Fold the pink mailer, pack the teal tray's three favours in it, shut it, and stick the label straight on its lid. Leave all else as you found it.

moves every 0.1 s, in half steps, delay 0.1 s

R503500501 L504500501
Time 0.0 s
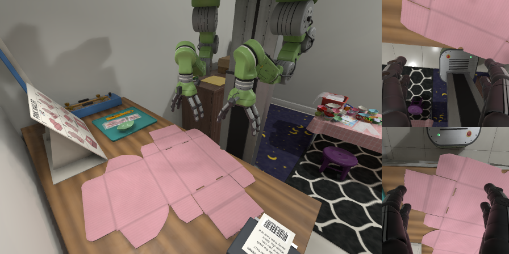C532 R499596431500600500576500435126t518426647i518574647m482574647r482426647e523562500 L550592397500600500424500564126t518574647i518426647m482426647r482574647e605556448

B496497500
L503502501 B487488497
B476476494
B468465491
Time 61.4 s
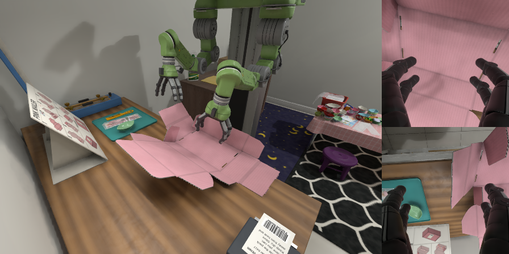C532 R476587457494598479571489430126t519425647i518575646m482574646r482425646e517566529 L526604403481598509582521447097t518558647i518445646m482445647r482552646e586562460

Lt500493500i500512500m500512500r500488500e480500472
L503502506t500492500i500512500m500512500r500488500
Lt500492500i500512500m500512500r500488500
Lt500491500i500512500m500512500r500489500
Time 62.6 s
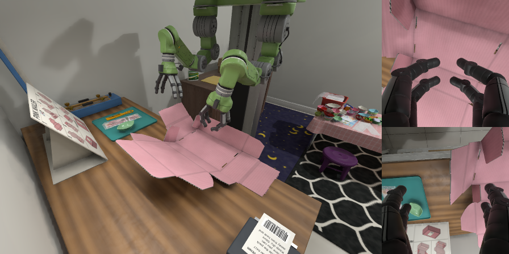C532 R476582457494598479571490430126t519426647i518575646m482574646r482426646e517561529 L525596404478597511583525451024t518525645i518484643m482484643r482515643e586557460

R505460506e481460474 L504462507r500506501e481458474
R504460504e481460474 L503462506e481458474
R504466504e481464474 L504466504e481464474
R504482504e483478475 L504482504e480476475
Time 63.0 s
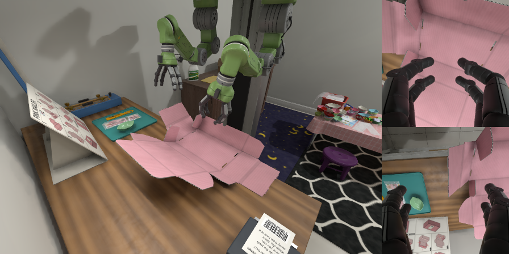C532 R476572457494598479571490430126t519426647i518575646m482574646r482426646e517552529 L525586404478597512583525451039t518528647i518473646m482473646r482527646e586547460

hold
R503502506
hold
hold
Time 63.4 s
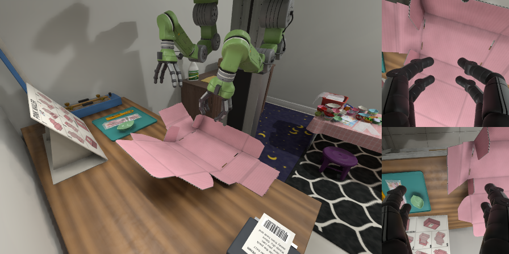C532 R476570457494598479571490430126t519426647i518575646m482574646r482426646e518549529 L525584404478597512583525451039t518528647i518473646m482473646r482527646e586544460

hold
B500502500
B500509500
B500518500
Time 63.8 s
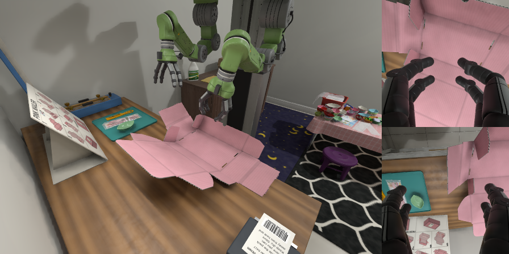C532 R476570457494598479571489430126t519426647i518575646m482574646r482426646e518549529 L525584404478597511583525451039t518528647i518473646m482473646r482527646e587544460

B501527500
B501535500
B501543500
B501550500
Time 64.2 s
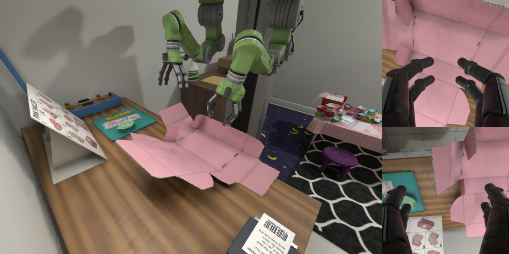C532 R485570448494598479571489430126t519426647i518575646m482574646r482426646e525548522 L534584395478597511583525451039t518528647i518473646m482473646r482527646e594544453

B502555500
B502559500
B502562500
B502564500
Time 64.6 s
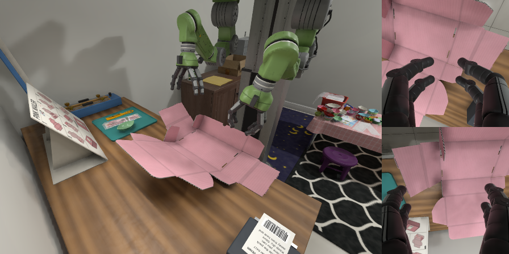C532 R502570431494598479571489430126t519426647i518575646m482574646r482426646e541549505 L551584378478597511583525451039t518528647i518473646m482473646r482527646e610544436

B502565500
L505502506 B501565500
B501562500
B502559500
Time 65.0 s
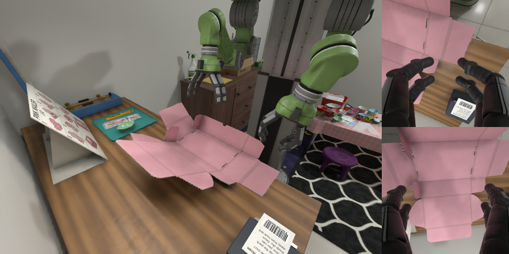C532 R522570411494598480571490430126t519426647i518575646m482574646r482426646e561549486 L571584358478597512583525451039t518528647i518473646m482473646r482527646e630544417

B502555500
B501549500
R505502506 B501542500
B501535500
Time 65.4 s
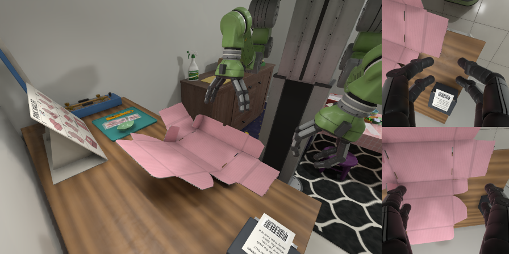C532 R538570395494598480571490430126t519426647i518575646m482574646r482426646e578549469 L587584342478597512583525451039t518528647i518473646m482473646r482527646e646544400

B501526500
B500517500
B500508500
hold
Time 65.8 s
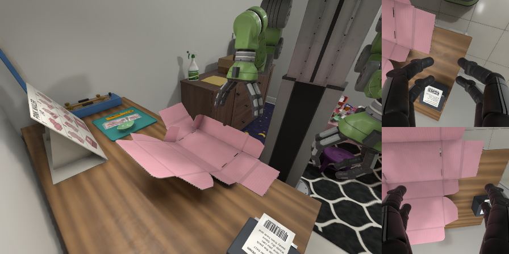C532 R545570387494598480571490430126t519426647i518575646m482574646r482426646e586549461 L594584334478597512583525451039t518528647i518473646m482473646r482527646e655544392

hold
hold
hold
hold
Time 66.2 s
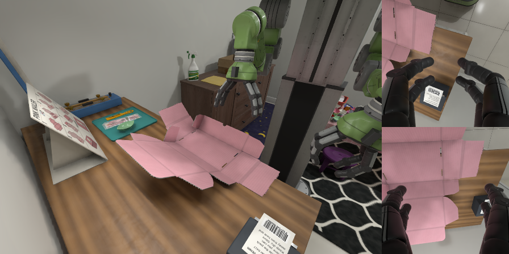C532 R544570388494598479571489430126t519426647i518575646m482574646r482426646e586549460 L594584335478597511583525451039t518528647i518473646m482473646r482527646e655544391

R481524523504500499500t500501500i500498501m500497501r500503501 L496508504509488498500
R453548546511500498500t500506502i500491503m500490503r500509503 L483514508517476495500e461500452
R439560558513500496500t500502500i500497500m500497500r500502500e465512486 L475518512522470494500e459502446
R439562558513500496500t500504501i500494502m500493502r500506502e467506487 L475520512523470495500e460502447
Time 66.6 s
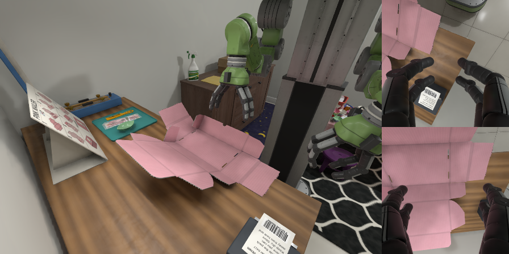C532 R536578395496599486571492430123t519430648i518569648m482568648r482432648e584551462 L590586336479596519590526466039t518528647i518473646m482473646r482527646e652544388

R441560557513500499500t500513503i500481504m500481504r500520504e464506484 L477518510523472495500e461498449
R444562554513500499500t500502499i500499499m500500499r500501499e460512480 L480520510522472494500
R448562553513498499500t500503500i500495500m500495500r500504500e457516477 L481518509520470495500
R451562550513498499500t500494497i500510496m500509496r500490496 L480518508521470497500
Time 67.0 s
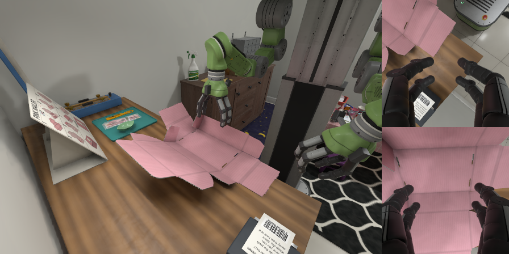C532 R524591406499600495571497430111t519435648i518562649m482562649r482439649e581553463 L585590337478593530596525490039t518528647i518473646m482473646r482527646e648543383

R460566542510500499500t500500499i500502499m500501499r500498499 L478518509521470497500
R470570530t500498499i500505498m500506498r500495498 L478518509522470494500
R484576520r500497499 L480520510522472494500
R492580512501500501500 L480520510521472497500
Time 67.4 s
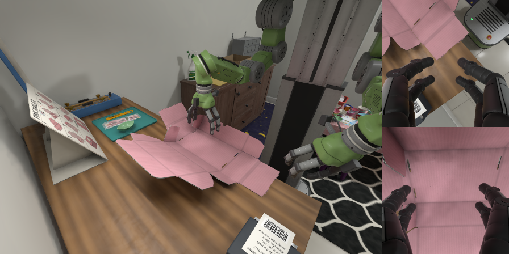C532 R517603413501600499571499430116t519434647i518566648m482565647r482435647e578557463 L580593338476589538597521512039t518528647i518473646m482473646r482527646e646541380

R497578508 L480518510521470497500
R498574507e477514481 L480518510520470495500e468506456
R500564508e480500481 L481518512522470494500e469514458
R501552507 L480518510520470495500
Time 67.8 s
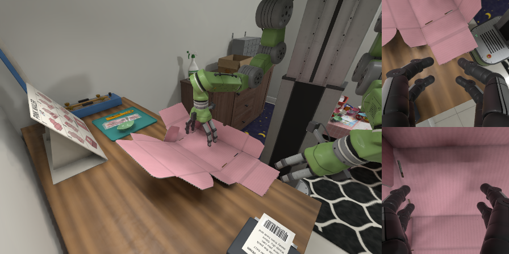C532 R515621415501600501571500430119t519433647i518567647m482567647r482433647e579563464 L573597340470583547592511539039t518528647i518473646m482473646r482527646e643542376

R501530504 L481520509521470497500
R503510503e474500478 L480518510521472497500e472510461
Re474494478 L480518510522472494500e472516463
L481518512522470494500
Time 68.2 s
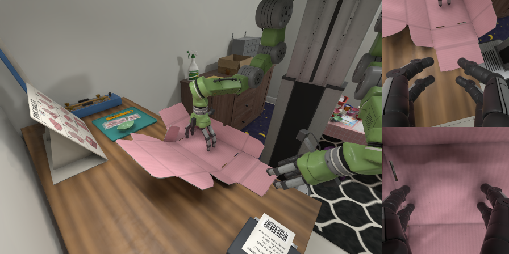C532 R515625415500600500571500430119t519433647i518567647m482567647r482433647e579564465 L569600341463577552583501556039t518528647i518473646m482473646r482527646e642544374

L481518512521470497500
L480518510521470497500
L480518510522470494500
L480518510522470494500
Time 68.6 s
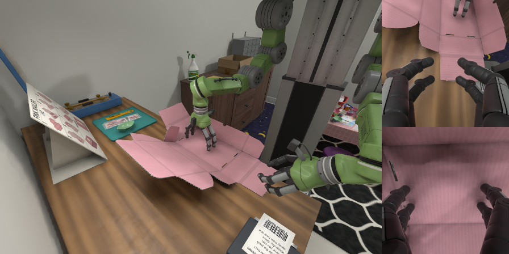C532 R515625415500600500571500430119t519433647i518567647m482567647r482433647e579564465 L563604342455570555569487572039t518528647i518473646m482473646r482527646e641547373

L481518512520470495500
L481518512521470497500
L481518512521470497500
L478520512520472495500
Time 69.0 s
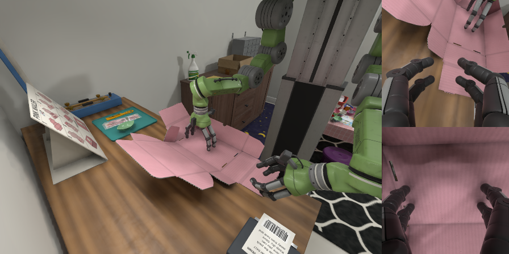C532 R515625415500600500571500430119t519433647i518567647m482567647r482433647e579564465 L557607344446563556551472581039t518528647i518473646m482473646r482527646e640548372

L470528511516478496500
L457538509509486498500
L447546508504492499500
L447546508
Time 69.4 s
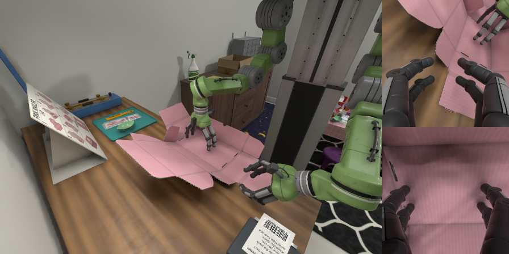C532 R515625415500600500571500430119t519433647i518567647m482567647r482433647e579564465 L549614345441559554538462584039t518528647i518473646m482473646r482527646e637550371

L467528508
hold
hold
hold
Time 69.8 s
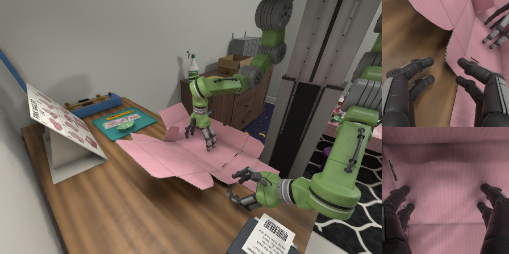C532 R514625415500600500571500430119t519433647i518567647m482567647r482433647e579564465 L542621346441559555537460584039t518528647i518473646m482473646r482527646e630550367

L499470496494500505500
R503508503 Lm500498501
R501514501
R503516503
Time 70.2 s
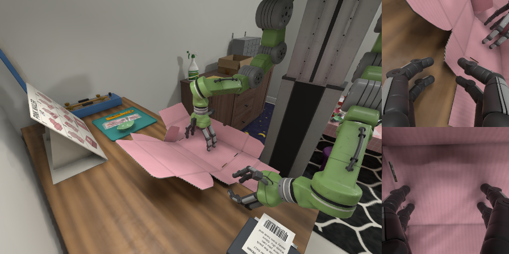C532 R515626415500600500571500430119t519433647i518567647m482567647r482433647e579564465 L542620345440559554538461584039t518528647i518473646m482472647r482527646e630551367

R506516503 L501482501
R506522503
R506526503
hold
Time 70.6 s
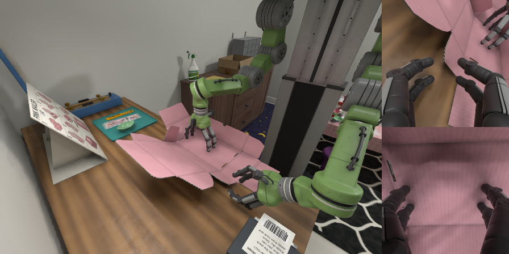C532 R514626415500600500571500430119t519433647i518568646m482567646r482432646e579564465 L542619345440559554538462584039t518528647i518473646m482472647r482527646e630550367

hold
hold
hold
R507528505e478502479 L483508523500500497500e464500479
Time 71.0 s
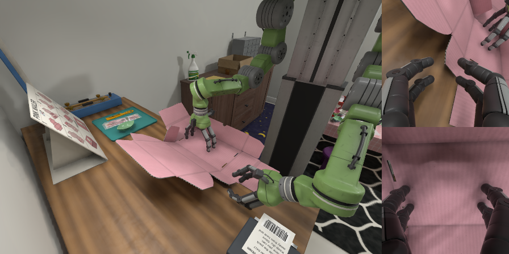C532 R514626415500600500571500430119t519433647i518568646m482567646r482432646e579564465 L541618344439559553538463585039t518528647i518473646m482472647r482527646e630550367

R507530505i500499501 L464520541502500496500
R507532505t499500500m500500501r500501501 L461520552503500494500
L471506554
R507532505 L496492552
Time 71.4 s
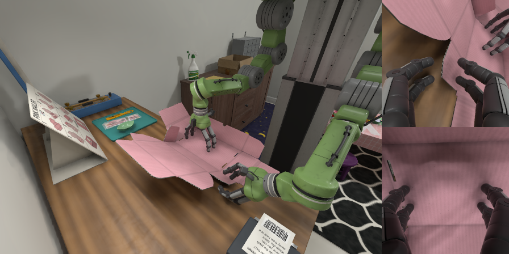C532 R514626415500600500571500430120t519432646i518568646m482567647r482432646e579564464 L534621351441560555538461584039t518528647i518473646m482473647r482527646e625551368

L525482551
Ri500498500 L540476550499498501500
L540474550
L534478553
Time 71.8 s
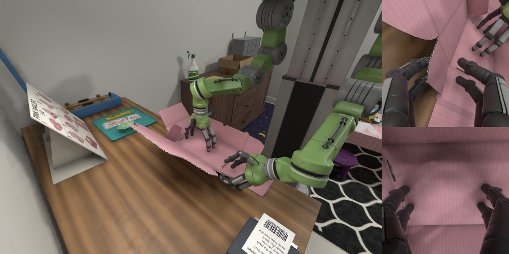C532 R514626415499600499571500430120t518432646i518568646m482567647r482432647e579564465 L539617361440560553536462585041t518528647i518471647m482472647r482527646e632554378

Ri500498501r500502501 L523482555t500497500i500501500m500503500r500498500
Rt499501500 L502486558t500495500m500501500r500496501
L480490559499500499500t500494500i500501500r500493501
L464502552492498497500t500494500i500501500r500495500
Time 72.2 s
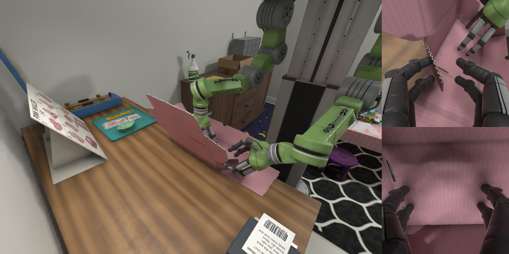C532 R514626415499600499571500430120t518432646i518568646m482567647r482432647e579564465 L542612372440560552536462585038t518524647i518470647m482473647r482525647e641556388

Rt500502501 L453514546485496495500t500494500i500501500r500493500
Rm500501500r500503501 L446526541476494492500t500498499i500500501r500494499
R507534505 L443534533469492490500i500498500r500494500
L448536520468492491500i500497500r500494500
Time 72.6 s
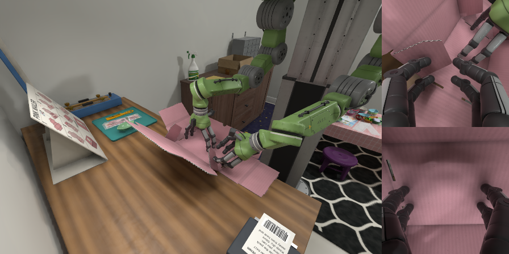C532 R514626414499600499571500430120t518432646i518568646m482567647r482432647e579564464 L531616381441571538530475592037t519521647i518467647m482473647r482517647e638556394

Rt500502501r500503501 L456538514469492493500r500495500
Rr500503501 L471528507479494495500t500493498i500511498m500511497r500491496
Ri500497501 L494510503493498498500t500482493i500527492m500526490r500478488
L524484497513502502500t500473487i500540484m500536483r500468479
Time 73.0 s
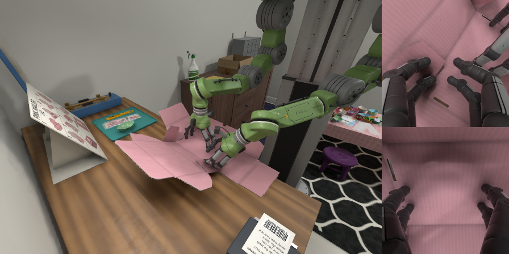C532 R514626414499600499571500430120t518433647i518568646m482568647r482432647e578564464 L524621382442578525526488596021t519514644i518476644m482484644r482505643e634557397

Rr500504501 L549464491528506507500t500475487i500537482m500534481r500473481
L559460476534510510500t500514507i500492507m500492506r500518507
Ri500496502 L561468463534512510500t500518507i500487508m500488505r500521507
Rm500499500 L557478453528514510500t500520506i500484507m500485505r500523506
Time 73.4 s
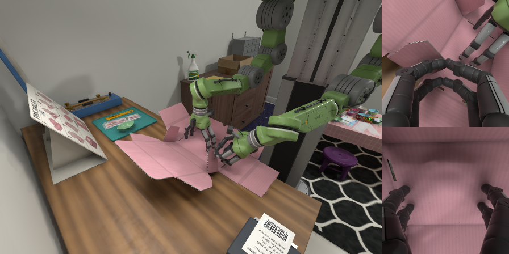C532 R514626414499600499571500430120t518433647i518568646m482568647r482432647e578564464 L534614379440569542531472591002t519508643i518490642m482489644r482505642e639556394

L550486451517514509500t500506502i500493503m500494502r500510503
L538494473498516510500t500503501i500495501m500496501r500506501
Ri500495501r500504501 L523494498481520512500t499500500i500499500m500499500r500501500
L516496512473522512500t500501500m500499500
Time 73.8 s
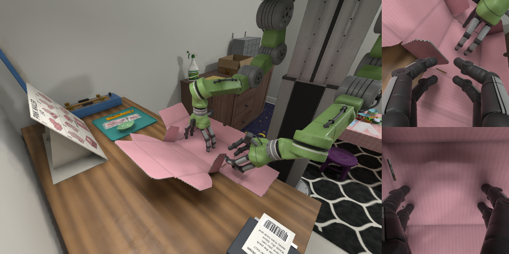C532 R514626414500600500571500430120t518432647i518568647m482568646r482432646e578564464 L543610372441562552545472585027t519522647i518478647m482478647r482522647e642556389

L514498512473520512500t500499500i500501500m500501500r500499500
Rr500505501 L508500509484514506500
Ri500495502
L500502503500500500500
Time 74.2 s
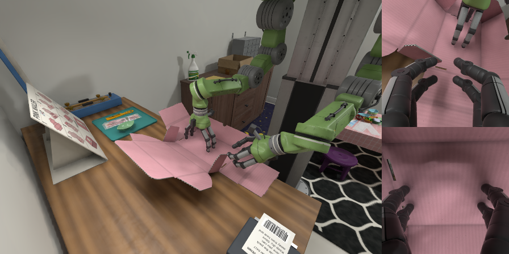C532 R514626414500600500571500430120t518432646i518568646m482568646r482432646e578564464 L545609373443565550555486582026t518521647i518479647m482479647r482522647e644557392

hold
Rm500499501
Ri500494502r500505502 L501502504499502501500i500501500m500501500r500499500
L507500507488510505500
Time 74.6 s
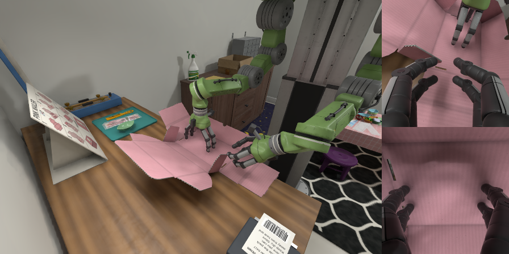C532 R514626414500600500571500430120t519432646i518568646m482568646r482432646e578564464 L545609373442565549555486582025t518521647i518479647m482479647r482521647e645557392

L512498510477516510500t500499500
L515498513473520512500i500501500m500501500r500498500
Rt499503501 L515500513473522512500t500498500i500502500m500502500r500497500
L514498512474522513500t500496498i500506498m500506498r500494498
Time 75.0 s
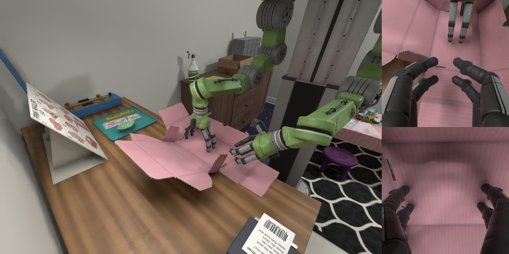C532 R514626414499600499571500430120t519432647i518568646m482567646r482432646e578564464 L548608375443568546565503576024t518520647i518480647m482480647r482520647e647558394

Rm500499501 L514498512472522514500t500498500i500503500m500503500r500498500
Ri500493502 L515498513471520513500t500496499i500506498m500506498r500495498
L515498513473520512500t500500501i500500501m500500501r500500501
Ri500493503 L513498515474522513500t500498499i500504499m500504499r500496499
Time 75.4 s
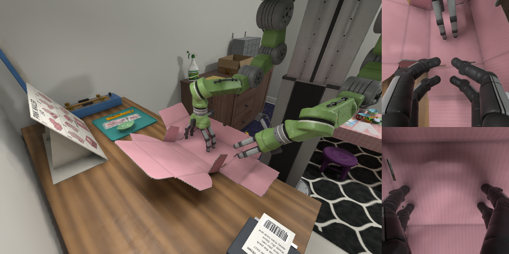C532 R514626414499600499571500430120t519432647i518568646m482567647r482432647e578564464 L551607377442571540574525562015t518516646i518485646m482485646r482515646e652559398

L512496513474522513500t500494498i500509497m500509497r500491497
L514498512473520512500t500499500i500502500m500501500r500499500
L514498512471520513500t500496499i500506498m500506498r500494498
L515498513471522513500t500502501i500498502m500497502r500503502
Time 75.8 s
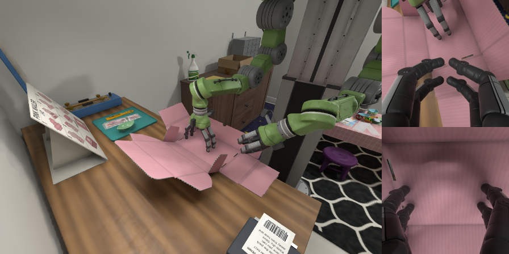C532 R514626414500600499571500430120t519432647i518568647m482567647r482432647e578564464 L554605379441573535579544543007t518513645i518490645m482489645r482511645e657561402

L515498513474522513500t500496499i500505499m500505499r500495499
Ri500492502 L515498513474522513500t500501501i500496502m500496502r500503502
L515498513474522513500t500499500i500502500m500502500r500498500
L515500513473520512500t500494498i500509496m500509496r500491496
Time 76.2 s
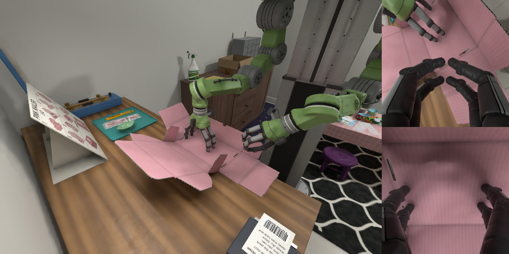C532 R514626414500600499571500430120t519432647i518568647m482567647r482432647e578564464 L557604381438573530579559519005t518512645i518491646m482490645r482510645e662563406

Rr500506502 L513500515473520512500t500501501i500500501m500499501r500501501
L519498521473522512500t500498500i500503499m500503499r500497499
Rt499504501i500492502 L526498528471522510500t500502501i500494502m500495502r500505502
L535502538471522507500t500501501
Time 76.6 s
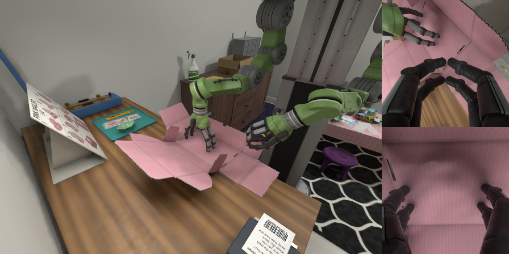C532 R514626414500600499571500430120t519432647i518568647m482567647r482432647e578564464 L561603384436572525574567494000t518510646i518494645m482492645r482508645e669564410

Rm500499500 L542502549471524504500i500495502
L544500552473524503500
L544500554473524503500
Ri500491502 L546502556472524502500
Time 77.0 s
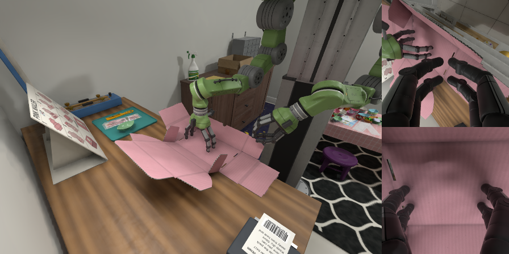C532 R514626414499600499571500430120t519432647i518568646m482567646r482432647e578564464 L572602394436575519566566464007t518512647i518489647m482489646r482511646e684563417

L544506554472524502500
L540518547474522502500
L534536537477522499500
Rt499504502 L522568521482518495500
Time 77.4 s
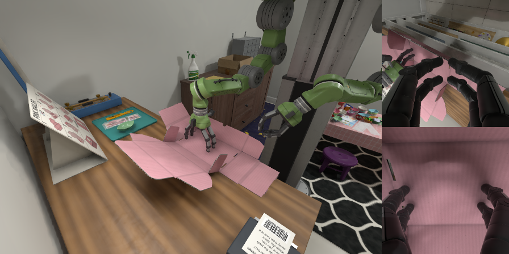C532 R514626414499600499571500430120t518432646i518568646m482567646r482432647e578564464 L582605403438577515558557442007t518512647i518489647m482489646r482511646e696562419

L510588508486514494500
Ri500491503 L501564501492508494500
hold
Rt499505501 L500506503
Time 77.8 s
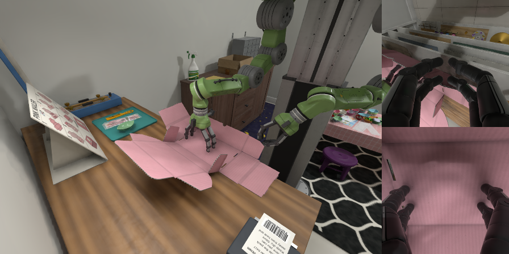C532 R514626414499600500571500430120t518432647i518568646m482567646r482432647e578564464 L583617404442580514555551434007t518512647i518489647m482489646r482512646e696564418

hold
Rm500499501 L497510503500500497500
Ri500490503e482506484 L492536500499500487500e445528488
Rr500506501 L483562494500502476500e420538478
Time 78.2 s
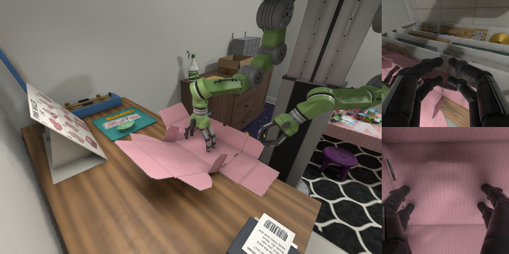C532 R514626414499600500571500430120t518432647i518568646m482567646r482433647e578564464 L583618404443581514556550434007t518512647i518489647m482488646r482512646e696564418

L480550481498502477500
Rt499505501 L479520465499500484500
L481496455500500492500
L480484451502500496500
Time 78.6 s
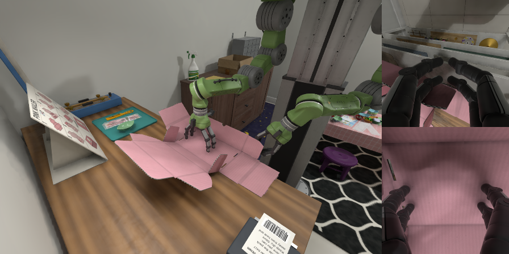C532 R514626414500600500571500430120t518433647i518568646m482568647r482433646e578564464 L579626398455588514561542433007t518512647i518489647m482488646r482512646e685569415

Ri500489503r500506502 L469480455
L458480460503500497500
L449480471m500501501
L446482482502500496500m500500501
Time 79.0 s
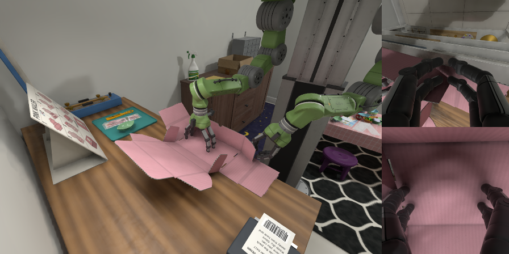C532 R514626414499600499571500430120t518432647i518568646m482568647r482433646e578564464 L572621389456589515562542434007t518512647i518489647m482489646r482512646e674569413

L443482497
L442482510503502497500
Ri500488503 L445486526
L450488537503500497500
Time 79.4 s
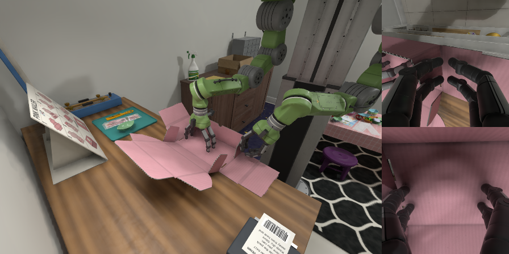C532 R514626414500600499571500430120t518432647i518568646m482568647r482433646e578564464 L559617390459589517562542434004t518512647i518492646m482489647r482512646e660568407

L457494550503500497500m500499500
L466504558503500497500i500496501
L479516560503500497500i500496501
L486520556503502497500
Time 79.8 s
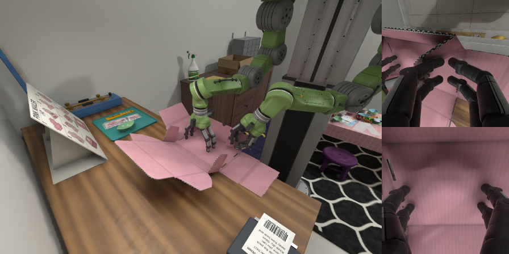C532 R514626414499600499571500430120t518432646i518568646m482568647r482433646e578564464 L552616401460590519563542434006t518512647i518490646m482489647r482512646e654567408

L493516536i500497501
hold
Li500501500
Ri500487503
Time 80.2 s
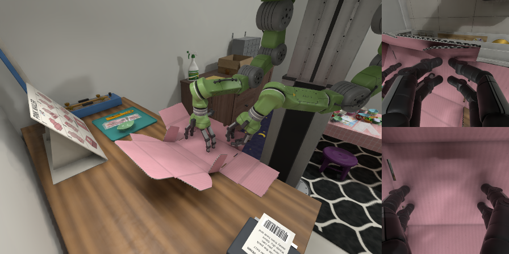C532 R514626414499600499571500430120t518432646i518568646m482568647r482433646e578564464 L551618406461590520563542434008t518512647i518487647m482489647r482512646e654567408

Rm500498501
hold
hold
Lt500499500
Rt499506501 L499506501
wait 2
L499504501
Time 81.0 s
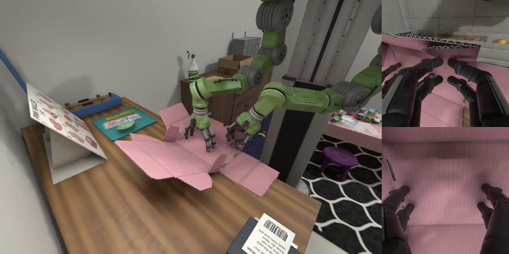C532 R514626414499600499571500430119t518433646i518568646m482567647r482433646e578564464 L551618406461590520563542434006t518511646i518489647m482489647r482512646e654567408

Rt500505502 Lt501501500
Ri500486503
hold
Rr500507503 L504498483
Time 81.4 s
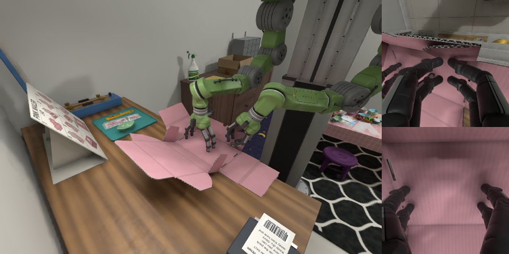C532 R514626414499600499571500430119t518433647i518568646m482567647r482432647e578564464 L551618405461590520563542434006t519511646i518489647m482489647r482512646e653567408

L512490451499498501500
L529490430497498503500
L548496431497498503500
Rm500499500 L563508445494498503500
